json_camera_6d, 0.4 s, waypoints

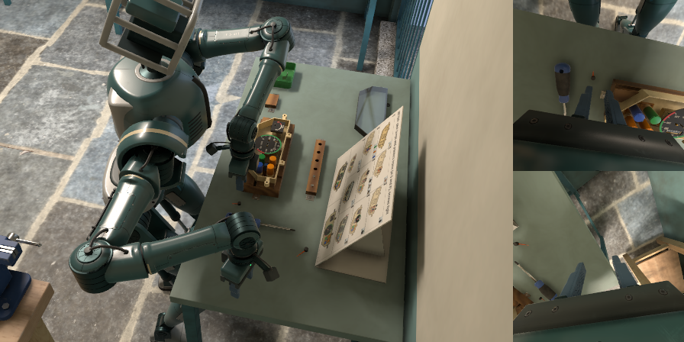R -34 262 1259, -3 67 74, -49 64 -60, 49. L -43 33 1559, -4 68 73, 25 -70 67, 23. Base. Camera 1256, 3 -68 -74
{"right": {"position": [-0.034, 0.262, 1.259], "rotation": [0.874, 0.375, -0.310, -0.486, 0.636, -0.600], "gripper": 0.049}, "left": {"position": [-0.043, 0.033, 1.559], "rotation": [-0.968, -0.206, 0.141, 0.247, -0.705, 0.665], "gripper": 0.023}, "base": [0.000, 0.000, 0.000]}

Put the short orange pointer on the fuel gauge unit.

{"right": {"position": [-0.034, 0.262, 1.259], "rotation": [0.874, 0.375, -0.310, -0.486, 0.636, -0.599], "gripper": 0.049}, "left": {"position": [-0.052, 0.072, 1.578], "rotation": [-0.999, -0.049, 0.003, 0.038, -0.729, 0.683], "gripper": 0.023}, "base": [0.000, 0.000, 0.000]}
